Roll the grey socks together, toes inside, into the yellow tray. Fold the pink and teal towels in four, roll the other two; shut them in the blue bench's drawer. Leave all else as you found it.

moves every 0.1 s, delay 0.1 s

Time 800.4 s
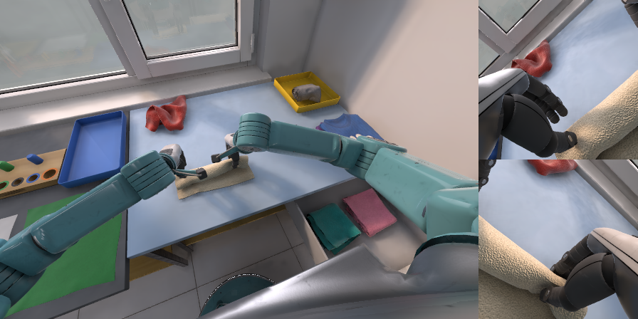C554 R494614331498599488471510595006t516531625i522553626m505552626e574578307 L455610320502599512530511405024t515473624i521434625m504433625e402579250 E480554

L500498499496501499500t500511500i500489500m500489500e499494504
L500496500494500498500t500516500i500485500m500485500
L500495501492499498500t500514500i500487500m500487500
L500494501491500497500
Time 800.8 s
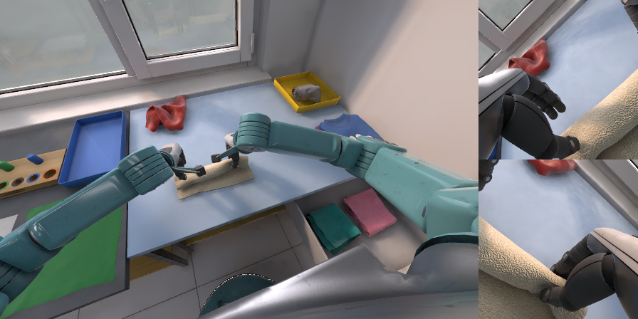C554 R494614331498599488471510595006t516531625i522553626m504552626e574578307 L455610320503600506529505404044t515482624i521423626m504423625e402578251 E480554

L500493500491500497500
L500494499493500498500
L500496500495500499500
L500498500497500499500
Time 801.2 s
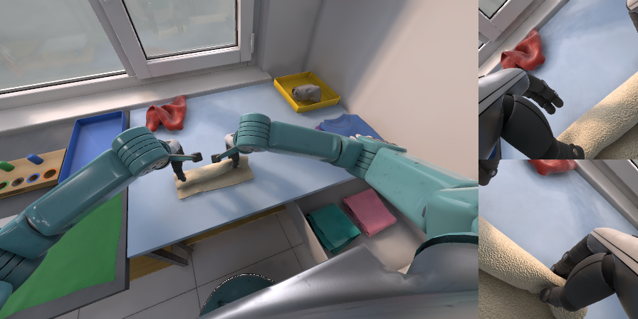C554 R494614331498599488471510595006t516531625i522553626m505552626e574578307 L455607319507600494529493405060t515491624i521416626m504416625e403575254 E480554

hold
L500500500
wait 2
L501503498t500502500i500498500m500498500
L501506496500499500500
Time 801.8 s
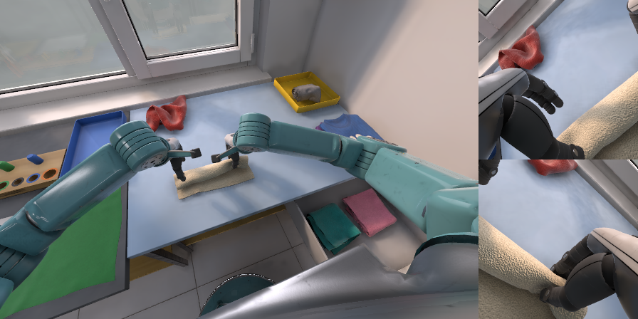C554 R494614331498599488471510595006t516531625i522553626m505552626e574578307 L455606319508599492529490405060t515491624i521416626m504416625e403575255 E480554

L502510494
L502512494500499500500
L502514496500499500500
L501515498
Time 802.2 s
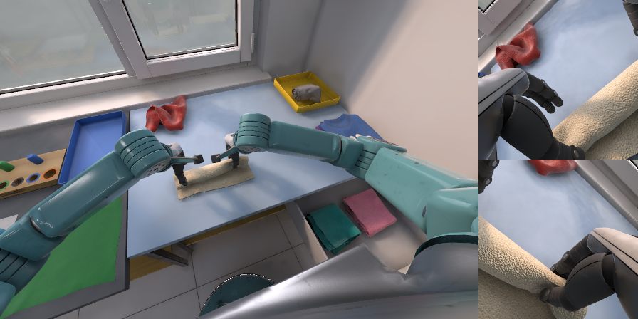C554 R494614331498599488471510595006t516531625i522553626m505552626e574578307 L456610317508599492530490405064t515493624i521414626m504414625e404577253 E480554

L500513500
L500510500
L500505500
hold
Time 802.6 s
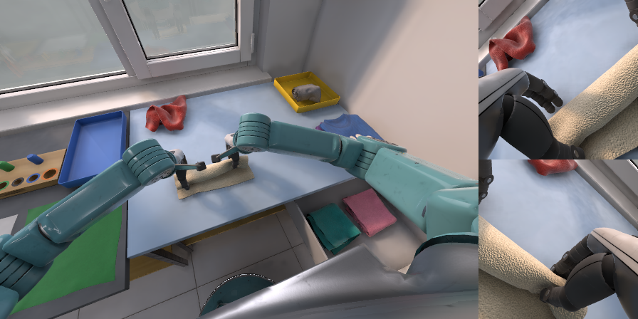C554 R494614331498599488471510595006t516531625i522553626m505552626e574578307 L456615317508599492531490405064t515493624i521414626m504414625e404579252 E480554

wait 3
Lt500497500i500502500m500503500
Lt500495500i500504500m500505500
Lt500495500i500504500
L500499500t500495500i500504500m500505500
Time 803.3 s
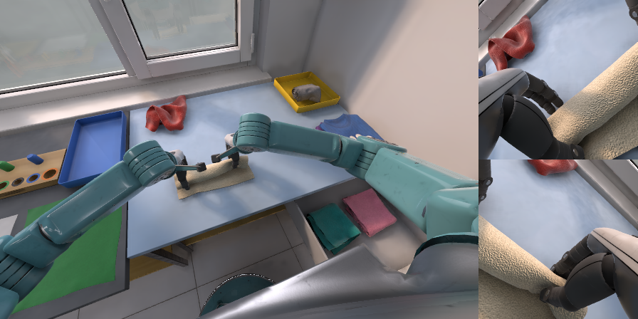C554 R494614331498599488471510595006t516531625i522553626m505552626e574578307 L456616317508599492531490405057t515489624i521417626m504417625e404579251 E480554

Lt500496500i500505500m500505500
Lt500496500i500505500m500505500
Lt500496500i500505500m500505500
Lt500496500i500505500m500505500
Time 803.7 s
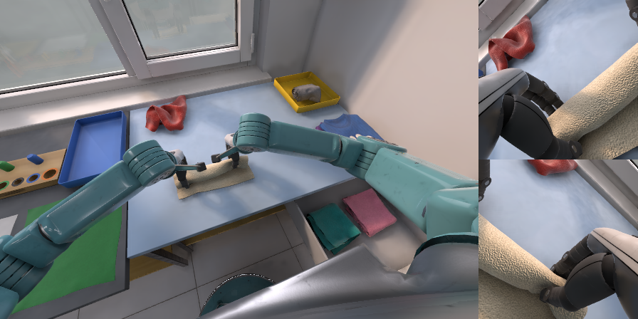C554 R494614331498599488471510595006t516531625i522553626m505552626e574578307 L456616317508599492531490405047t515485624i521422626m504423625e404579252 E480554

Lt500496500i500505500m500505500
Lt500496500i500506500m500505500
Lt500496500i500506500m500505500
Lt500496500i500506500m500505500
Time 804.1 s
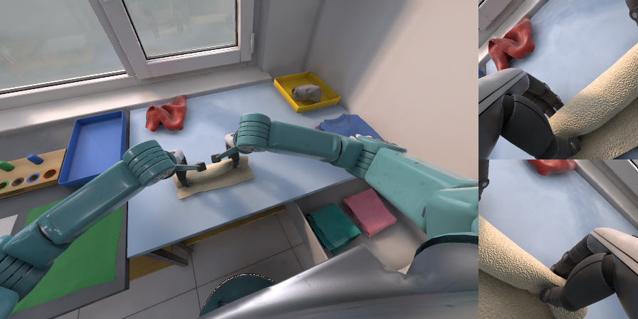C554 R494614331498599488471510595006t516531625i522553626m505552626e574578307 L456616317508599492531490405036t515480624i521429626m504429625e404579252 E480554

Lt500495500i500506500m500505500
Lt500495500i500506500m500505500
Lt500495500i500506500m500505500
Lt500495500i500506500m500505500
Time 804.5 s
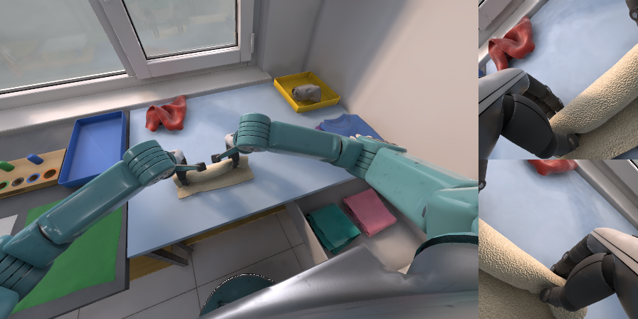C554 R494614331498599488471510595006t516531625i522553626m505552626e574578307 L456616317508599492531490405025t515475625i521436626m504436625e404579252 E480554

Lt500495500i500507500m500505500
Lt500494500i500507500m500505500
Lt500494500i500508499m500505500
Lt499493500i500509499m500506500
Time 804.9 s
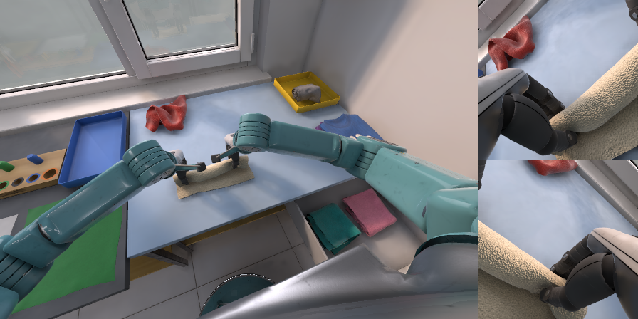C554 R494614331498599488471510595006t516531625i522553626m504552626e574578307 L456616317508599492531490405016t516472625i521442626m504440626e404579252 E480554

Lt499497499i500509498m500506499
Li500507498m500507499
Li500503499m500507499
Lm500507499
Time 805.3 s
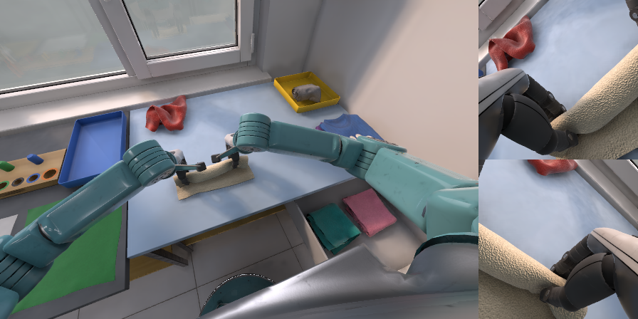C554 R494614331498599488471510595006t516531625i522553626m505552626e574578307 L456616317508599492531490405012t515473626i522447626m504445626e404579252 E480554

Lm500507499
Lt500490498i499506498m500503498
Lt500485497i499510497m500504497
Lt501480495i499512495m501505496
Li499511496
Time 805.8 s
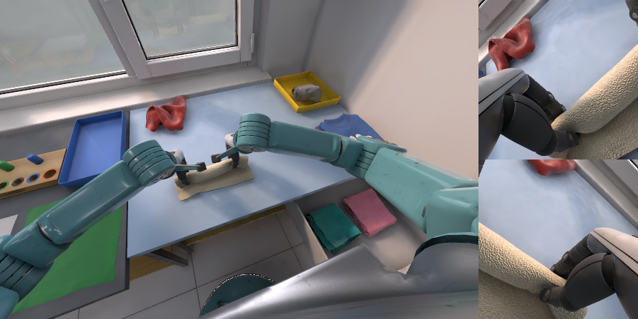C554 R494614331498599488471510595006t516531625i522553626m505552626e574578307 L456616317508599492531490405010t516473625i521447626m504448626e404579252 E480554

hold
hold
L500499500
hold
hold
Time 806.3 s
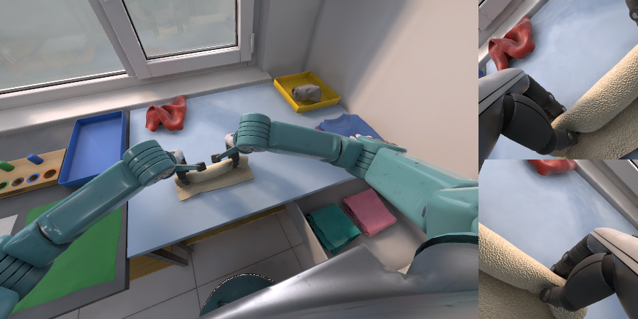C554 R494614331498599488471510595006t516531625i522553626m505552626e574578307 L456615317508599492531490405009t516472625i522448626m505448626e404579252 E480554

L500499500
hold
L500499501
L500499501
L500499500
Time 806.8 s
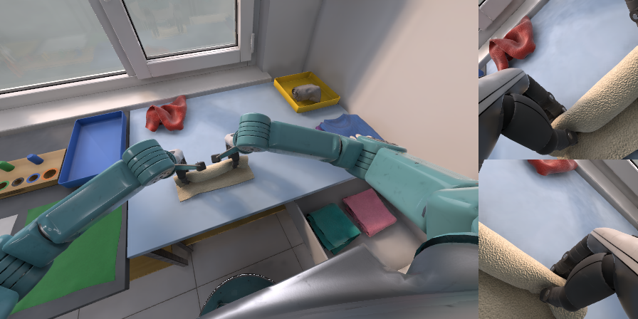C554 R494614331498599488471510595006t516531625i522553626m505552626e574578307 L456615317508599492531490405009t516472625i522448626m505448626e404579252 E480554

L500499500
L499499500
hold
L500499500
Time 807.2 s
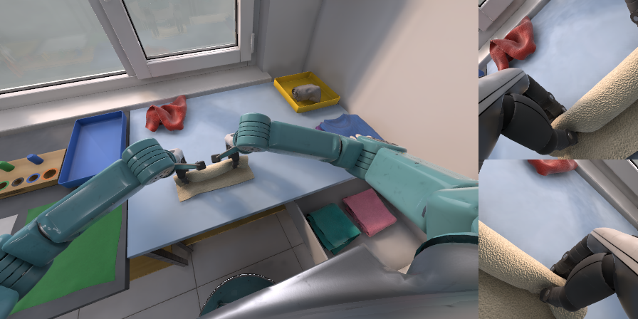C554 R494614331498599488471510595006t516531625i522553626m505552626e574578307 L456615317508599492531490405009t516472625i522448626m505448626e404579252 E480554

hold
hold
L500499500
hold
hold
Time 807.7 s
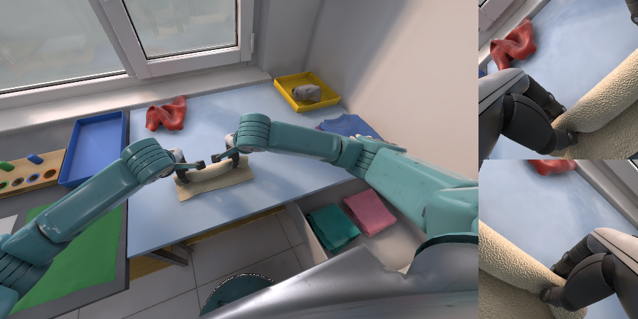C554 R494614331498599488471510595006t516531625i522553626m505552626e574578307 L456614317508599492531490405009t516472625i522448626m505448626e404579252 E480554

hold
R500500499503500501500 L500500499503500501500e497498499
R500500498507500502500 L500499498507500502500
R501499497511499504500 L501498497511500504500
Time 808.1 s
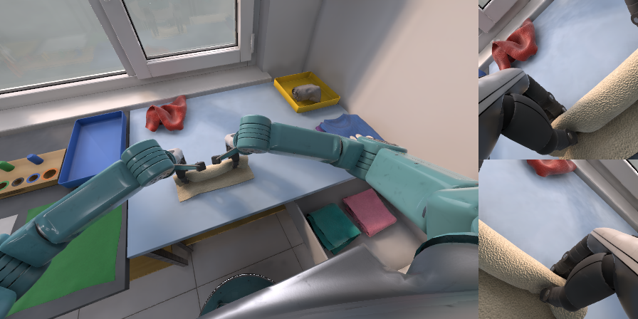C554 R494614330497599490471509595006t516531625i522553626m504552626e574578306 L456614317508599493531491405009t516472625i522448626m505448626e403579252 E480554

R501499497514499505500e512503494 L501499496514500505500
R502499496516499505500 L501499496516500505500
R501499496516499505500 L501499496516500505500
R502500496516500505500 L502500496516500505500
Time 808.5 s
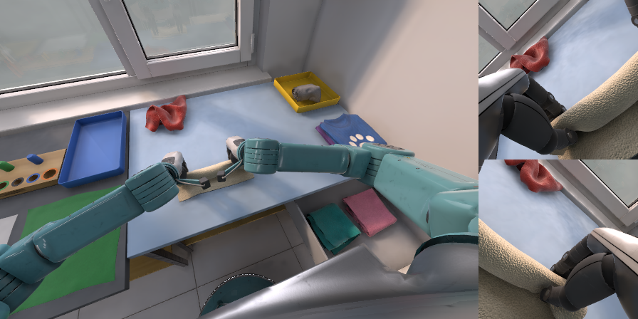C554 R494613330490599512469486594006t516532625i522553626m504553626e579579304 L456613316501599515531514406008t516471625i522448626m505447626e402581248 E480554

R501500496516500505500 L502500496516500505500m500507497
R501500495516500505500 L502500495516500505500e499506491
R502500494516500505500 L502500495516500506500
R502501495516500505500 L501501495516500506500
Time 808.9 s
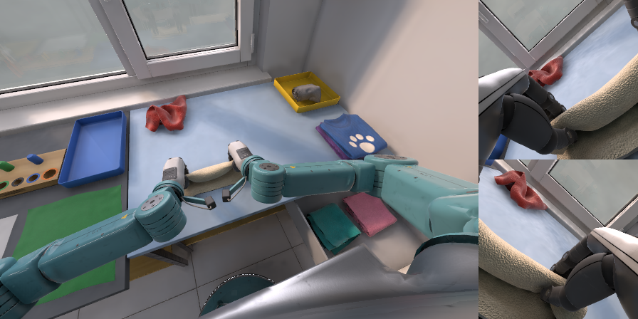C554 R494613329483592534471462588006t516532625i522554627m504553627e582583299 L457613315493592538529538412008t516470625i522447626m504447627e401584243 E480554

R502501495516500505500e506506490 L501501495515500505500
R502501495516500505500 L501502495515500505500
R502502495516500505500 L502502495516500505500
R502503495516500505500 L502503494516500505500
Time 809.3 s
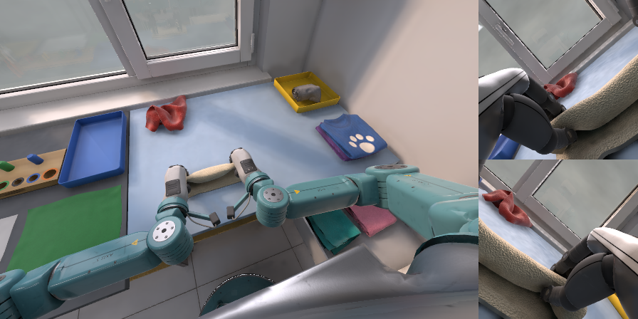C554 R495613327477581554475441577006t516533625i522554627m504553627e585586294 L457613314486581557525559423008t516470625i522447626m504446627e402587239 E480554

R501503495516500505500 L502503495516500505500e504507494
R501503496513500504500 L502503496513500505500e504505497
R501503497509499503500 L502502498510500503500e504504498
R501501499505500502500 L501501499
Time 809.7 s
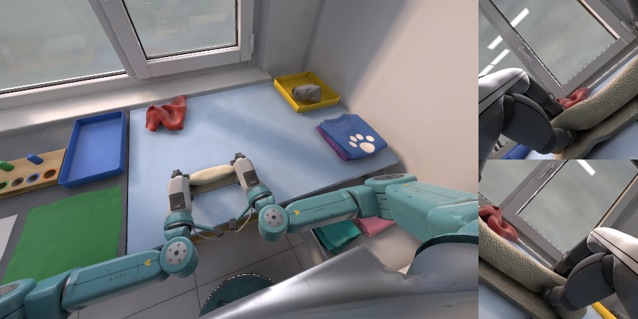C554 R495613326472566569479425563006t516533625i522554627m504553627e586589289 L458613312481566572520575437008t516469625i522447627m504446627e403590236 E480554

L500501499
R500500500
hold
hold
R500502499497500499500t500511497i499492497m500497497
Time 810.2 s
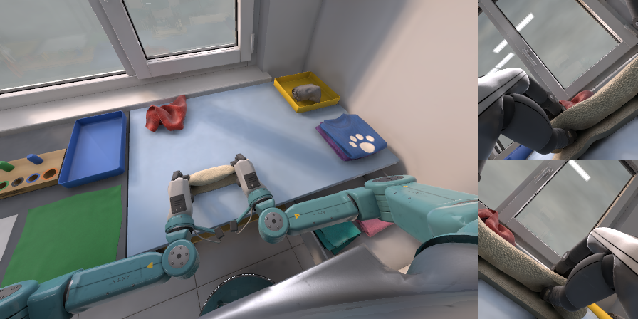C554 R495613326471564571480423561006t516533625i522554627m504553627e586590289 L458613312481564574520576439008t516469625i522447627m504446627e404591236 E480554

R501503497495499498500t499497500i500508501m499511500
R501501498493500498500t499482500i500524500m499524500
R501499500493500498500t499476499i499525499m500526499 L500500500501500501500
R500499501493500498500t499475499
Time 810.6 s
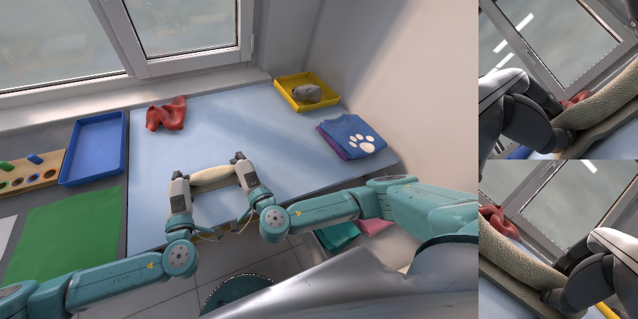C554 R496614325472570566479429567026t515528624i522569627m504570627e586590289 L458613312481564574520576439008t516469625i522447627m504446627e404591236 E480554

R500500500493500497500t500476499i499511498m501510498 L500500500
R500501500493500497500t500477499
R501502499493500497500t499477499m500502500
R501503499493500497500t499479499
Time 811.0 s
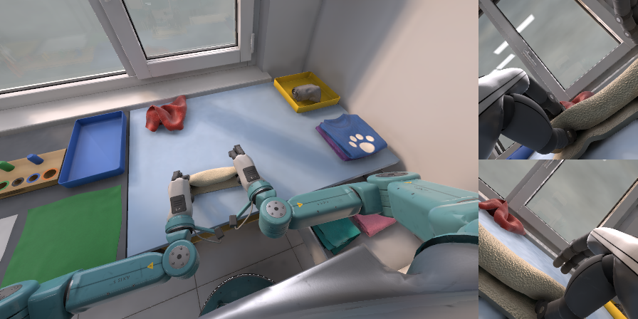C554 R496612325474576560477435572052t516516623i521583625m504584625e586588291 L458613312481564575519577439008t516469625i522447627m504446627e404591236 E480554

R501503499492500497500t499480499
R501503499492500497500e499495506
R501504499492500497500t499484499
R501504499492500497500
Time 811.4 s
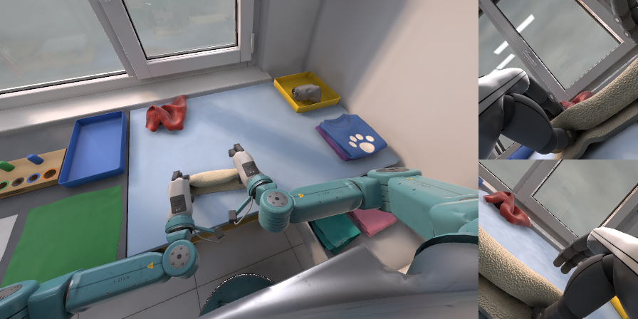C554 R496612325477583550474445579063t516507623i521584625m504584625e586587293 L458614312481564575519577439008t516469625i522447627m504446627e404591236 E480554

R501503499492500497500t499488499
R501503499492500497500t499491499
R501502499493500497500t499495499
R501501500493500497500t500499499
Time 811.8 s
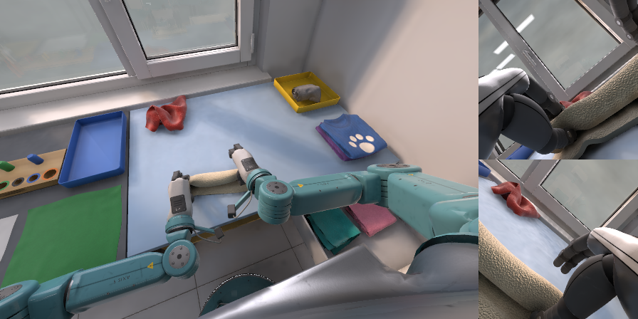C554 R496612324481590540472456585068t515502623i521584625m504584625e585586295 L458614312481564575519577439008t516469625i522447627m504446627e404591236 E480554

R500500500492500497500t500502499
R500499501490500497500t500503499
R499498502489500497500t499504501
R499498504488500496500t500505502e494492512
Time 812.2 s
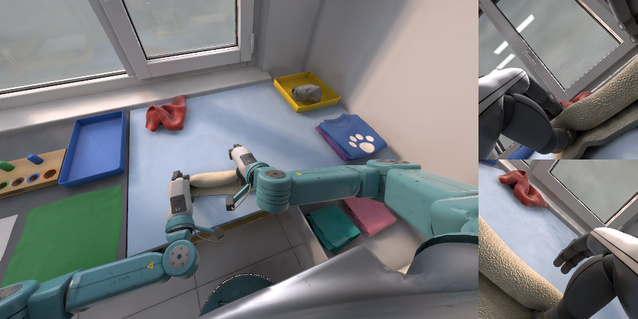C554 R497612324485595528471469590066t515504622i521584625m504584625e584584297 L458613312481564575519577439008t516469625i522447627m504446627e404591236 E480554

R498499505488500496500t500505502
R499499504492500497500
hold
hold
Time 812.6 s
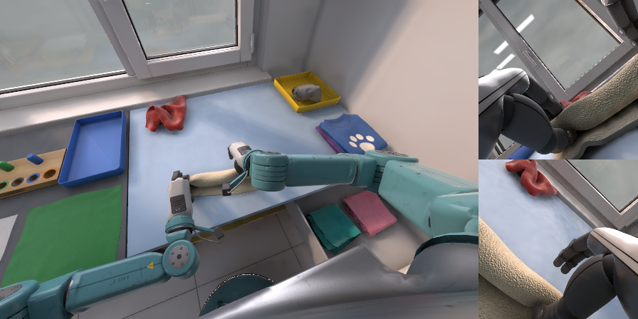C554 R496612324490598515470483594061t515508624i521584625m504584625e581582301 L458613312481564575519577439008t516469625i522447627m504446627e404591236 E480554

hold
R497501500497499500500
R494501500494499499500
R490500500490499498500
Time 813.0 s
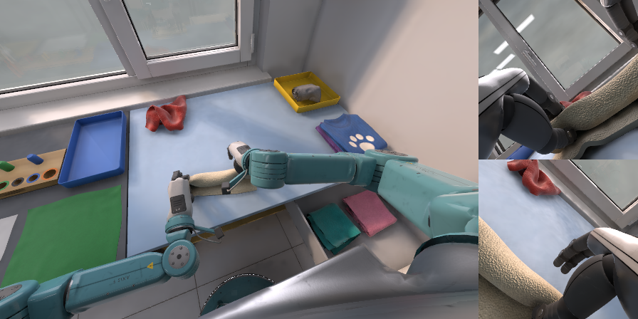C554 R495612324490599512469486594061t515509624i521584625m504584625e581581301 L458613312481564575519577439008t516469625i522447627m504446627e404591236 E480554

R486500500487499498500
R484500499485499498500
R482501497485500497500
R481501496486500497500
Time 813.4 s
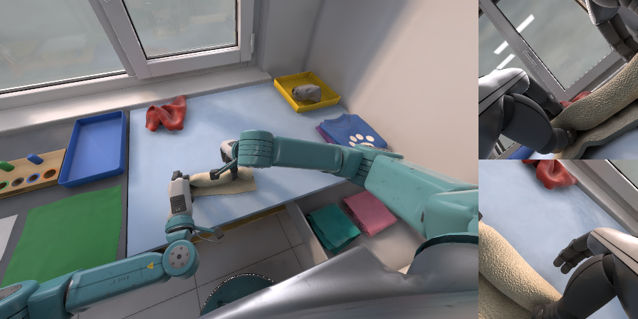C554 R490612323493599493468505594060t515509624i521584625m504584625e574581304 L458613312481564575519577439008t516469625i522447627m504446627e404591236 E480554

R480502496486500497500
R479502495486500496500e472496507
R480502495488500496500
R483501495491500497500
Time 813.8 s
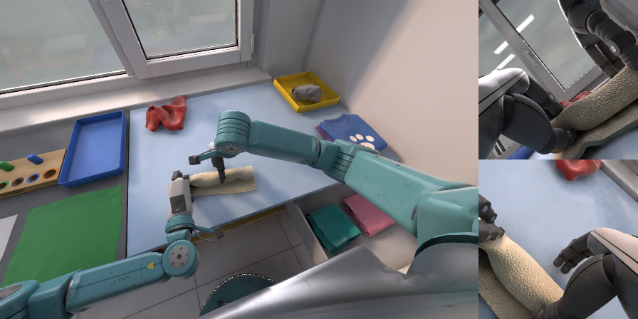C554 R481613320498596472468526591060t515509624i521584625m504584625e562581307 L458613312481564575519577439008t516469625i522447627m504446627e404591236 E480554

R488501497493500498500
R494500498
hold
R500500500
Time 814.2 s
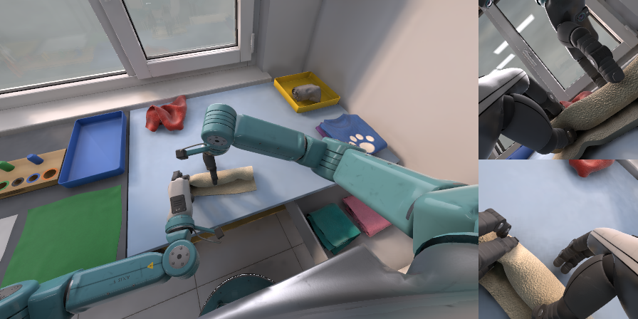C554 R477613319501593464469534589060t515509624i521584625m504584625e555580308 L458613312481564575519577439008t516469625i522447627m504446627e404591236 E480554

hold
hold
R501500497500503500500
R502500495501505499500
R502501494502506499500
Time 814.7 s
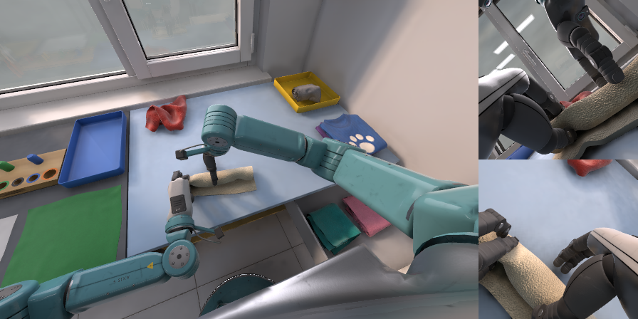C554 R477613318500594465472534590060t515509624i521584625m504584625e555580307 L458613312481564575519577439008t516469625i522447627m504446627e404591236 E480554

R502501495502506499500
R501501497501504500500
R500500499500502500500
R500500500
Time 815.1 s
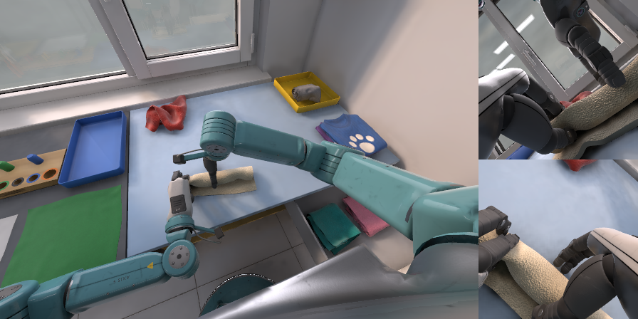C554 R478614317498594467478532592060t515509624i521584625m504584625e555581306 L458613312481564575519577439008t516469625i522447627m504446627e404591236 E480554

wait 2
Rt500505500i500495500m500495500
hold
Rt500505500i500495500m500495500
Rt500504500i500495500m500495500
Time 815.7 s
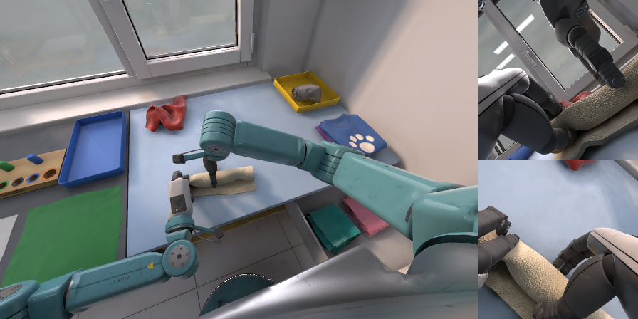C554 R478614317498594467479532592054t515512624i521581625m504581625e555581306 L458613312481564575519577439008t516469625i522447627m504446627e404591236 E480554

Rt500504500i500495500m500495500
Rt500504500i500495500m500495500
Rt500504500i500495500m500495500
Rt500504500i500496500m500495500
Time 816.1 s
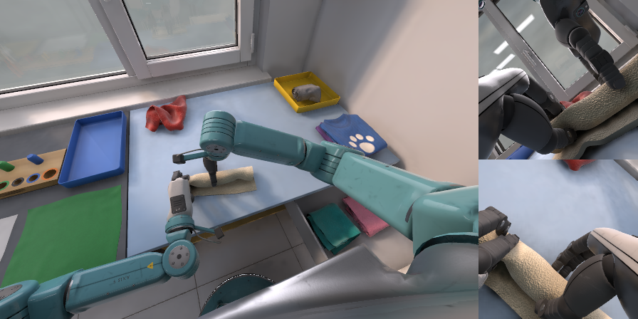C554 R478614317498594467479532592043t515517624i521575625m504575625e555581306 L458613312481564575519577439008t516469625i522447627m504446627e404591236 E480554

Rt500504500i500496500m500495500
Rt500504500i500496500m500495500
Rt500504500i500496500m500495500
Rt500504500i500496500m500495500
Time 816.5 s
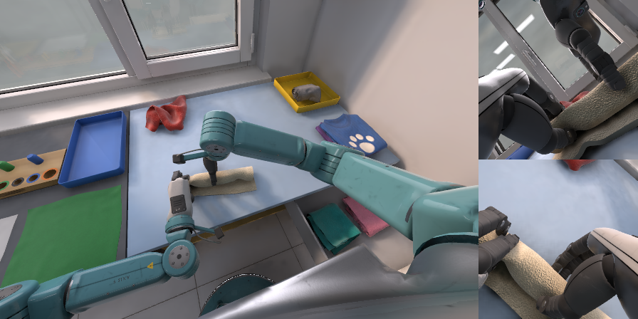C554 R478614317498594467479532592033t515521624i521570625m504569625e555581306 L458613312481564575519577439008t516469625i522447627m504446627e404591236 E480554

Rt500504500i500496500m500495500
Rt500504500i500496500m500495500
Rt500505500i501496500m500495500
Rt500505500i501495500m500494500
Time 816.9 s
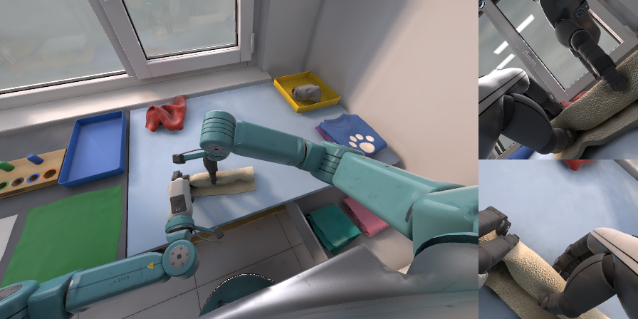C554 R478614317498594467479532592024t516525624i521566625m504563626e555581306 L458613312481564575519577439008t516469625i522447627m504446627e404591236 E480554

Rt499505500i500495500m500494500
Rt499505500i500495500m500494500
Rt500505500i500495500m500494499
Rt500506500i500494500m500493499
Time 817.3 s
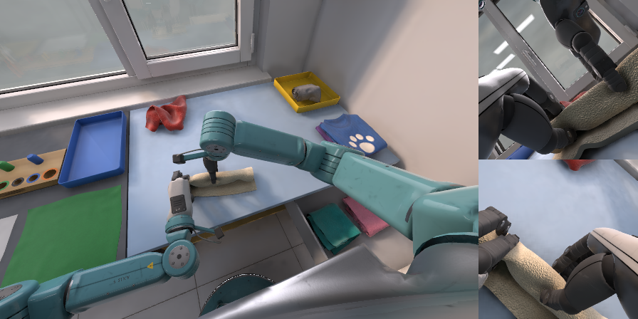C554 R478614317498594467479532592013t515530625i521560626m504557626e555581306 L458613312481564575519577439008t516469625i522447627m504446627e404591236 E480554

Rt500507500i500494500m500493499
Rt500503499i500493500m500492499
Ri500492499m500497499
Ri499491498m500498498
